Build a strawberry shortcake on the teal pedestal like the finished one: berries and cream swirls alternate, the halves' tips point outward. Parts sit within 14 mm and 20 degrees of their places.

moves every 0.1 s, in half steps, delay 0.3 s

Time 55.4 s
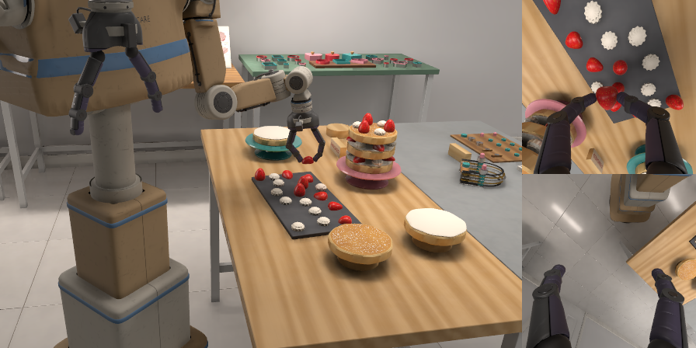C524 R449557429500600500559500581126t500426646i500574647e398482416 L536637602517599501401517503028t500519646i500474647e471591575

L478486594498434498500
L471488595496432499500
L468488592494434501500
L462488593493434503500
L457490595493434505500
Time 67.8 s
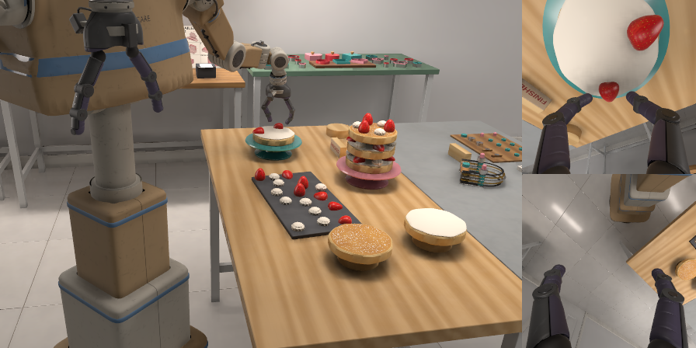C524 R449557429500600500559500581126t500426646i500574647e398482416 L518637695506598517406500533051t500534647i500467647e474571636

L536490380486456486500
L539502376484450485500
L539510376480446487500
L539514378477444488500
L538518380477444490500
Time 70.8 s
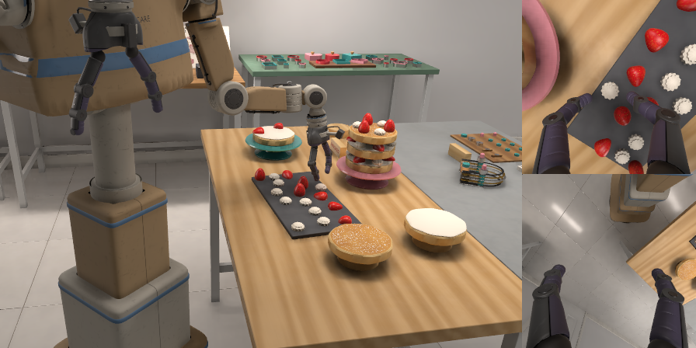C524 R449557429500600500559500581126t500426646i500574647e398481416 L550653603516598489445500417050t500534647i500467647e477590587

L498518500t500494500i500506500
L496506499t500493500i500506500
L496500499t500493500i500506500
Lt500496499i500501499
Lt500495498i500506498
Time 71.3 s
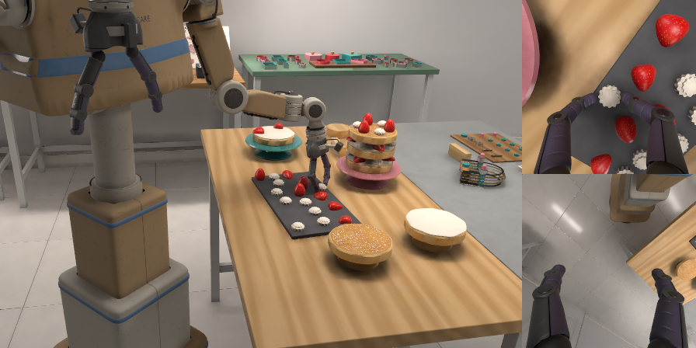C524 R449557429500600500559500581126t500426646i500574647e398481416 L550662603516598489445500417033t500525647i500475647e477590589

Lt500496498
Li500507498
Lt500496499
L498498502
L498486502
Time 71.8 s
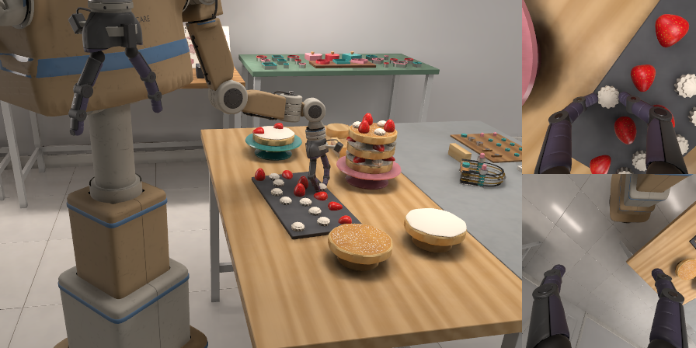C524 R449557429500600500559500581126t500426646i500574647e398482416 L549662603516598489445500417029t500523646i500477646e477590589

L497468504
L497452506500498500500
L494440511500494500500
L488430537500490500500
L482428564500484500500
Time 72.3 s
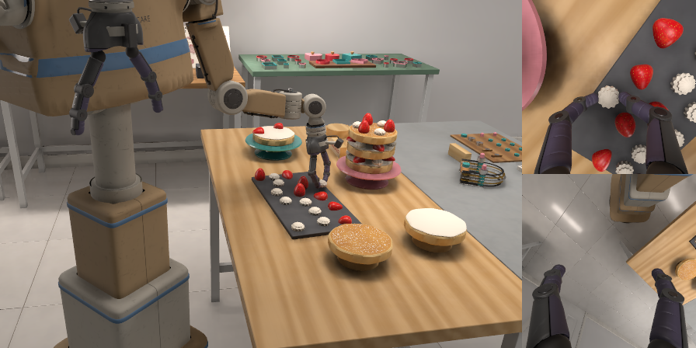C524 R449557429500600500559500581126t500426646i500574647e398481416 L549658603516598489445500417029t500522646i500477646e477591588

L477436587500476500500
L472448605500472500500
L471460611500470502500
L470466615502466502500
L468472617502464500500
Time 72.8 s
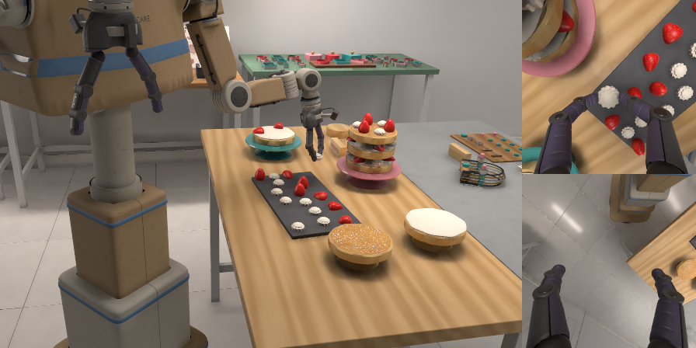C524 R449557429500600500559500581126t500426646i500574647e398481416 L544640622519598492461500408029t500522646i500477646e481589586

L469478613502464500500
L468480615502464500500
L468482615502466500500
L468486615500468500500
L468494615500472500500
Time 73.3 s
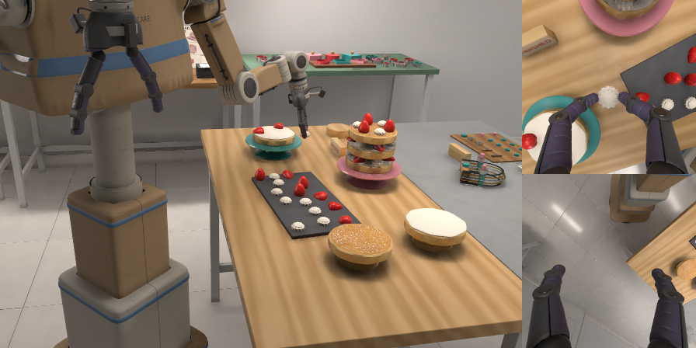C524 R449557429500600500559500581126t500426646i500574647e398482416 L537634653520598498492500400029t500522646i500477646e485586601

L470504607502478500500
L472514591504482501500
L481528560502488500500e488476553
L489540531502494500500
L494538511
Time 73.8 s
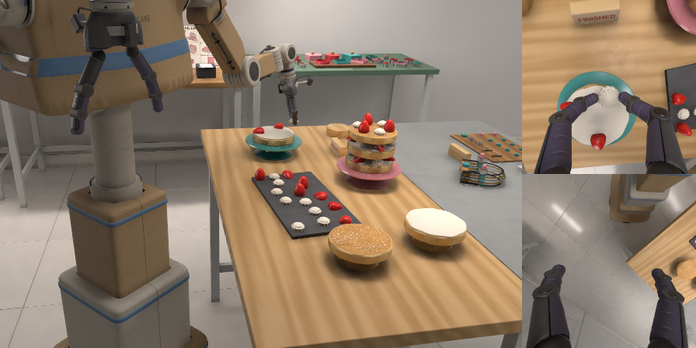C524 R449557429500600500559500581126t500426646i500574647e398482416 L529635683520598503517499401029t500522646i500477646e485578622

L496530501
L496516499
hold
hold
hold
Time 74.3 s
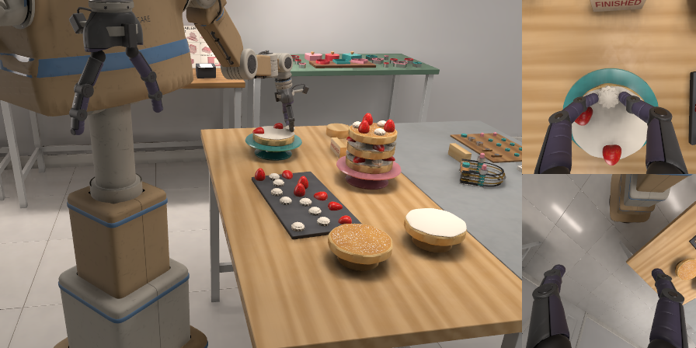C524 R449557429500600500559500581126t500426646i500574647e398482416 L528644687519598504519500402029t500522646i500477646e483576627

hold
L498496498
hold
L498496498
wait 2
Lt500497499i500504499
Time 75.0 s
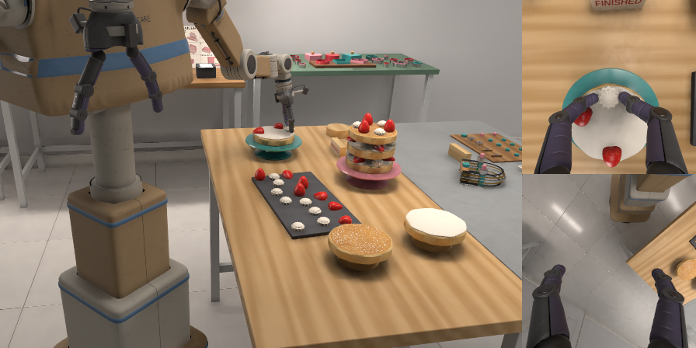C524 R449557429500600500559500581126t500426646i500574647e398482416 L528644687519598504519500402029t500522646i500477646e483576627

Lt500499500i500501500
Lt500501500i500499500
Lt500503500i500497500
Lt500505500i500495500
Lt500511500i500490500
Lt500509500i500493500
hold
Lt500501500
hold
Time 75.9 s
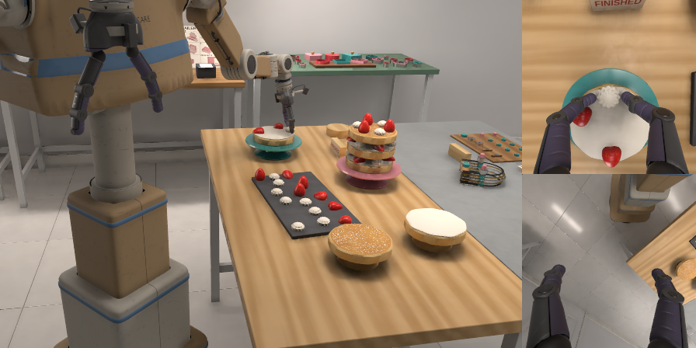C524 R449557429500600500559500581126t500426646i500574647e398482416 L528644687519598504519500402040t500528647i500472647e483576627

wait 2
L496494499
L496482499
L496466497
L496452489502502498500
L494446475504506499500
L489454440509514497500
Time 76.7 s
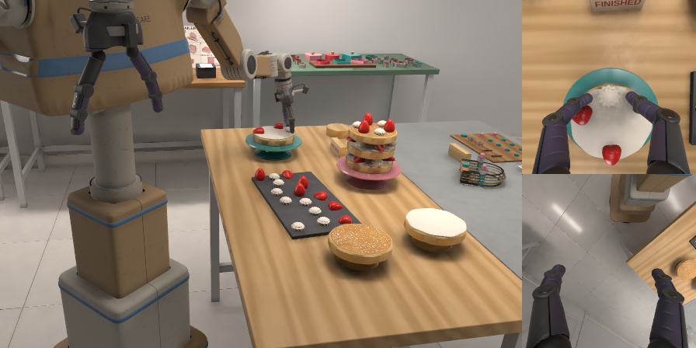C524 R449557429500600500559500581126t500426646i500574647e398482416 L528641687519598504519500402050t500533646i500467647e483577626

L482466404513520496500
L479482384515528496500
L478496375515534496500
L478510375510538500500
L480518380505540505500
